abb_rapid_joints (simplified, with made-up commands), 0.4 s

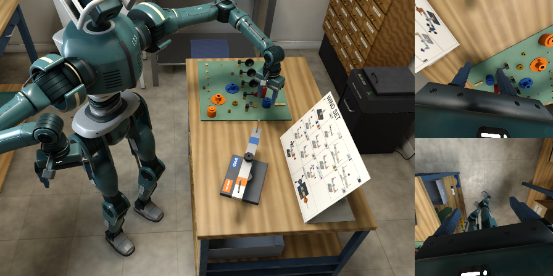R joints 136 102 -113 135 -81 112 -105, 257 -386 300, 0 -1 -100, -62 -78 0, 110. L joints 92 66 -102 87 91 -79 -74, 481 420 174, 2 0 -100, -100 8 -2, 56. Torso joints 498. Base. Camera 927 -685 1182, -37 56 -74, 81 58 4
T_ROB_R: MoveAbsJ [135.7,102.0,-113.0,135.2,-80.6,111.7,-104.7], v10, fine, tool0;
T_ROB_R: g_MoveTo 110.0;
T_ROB_L: MoveAbsJ [92.1,66.2,-102.2,86.7,91.2,-78.7,-74.0], v10, fine, tool0;
T_ROB_L: g_MoveTo 56.2;
Set_torso [498.4];
Set_base [0.0,0.0,0.0];

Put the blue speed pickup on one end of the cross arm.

T_ROB_R: MoveAbsJ [135.6,102.0,-113.0,135.2,-80.7,111.7,-104.7], v10, fine, tool0;
T_ROB_L: MoveAbsJ [85.5,72.1,-103.2,79.6,91.6,-71.5,-69.7], v300, fine, tool0;
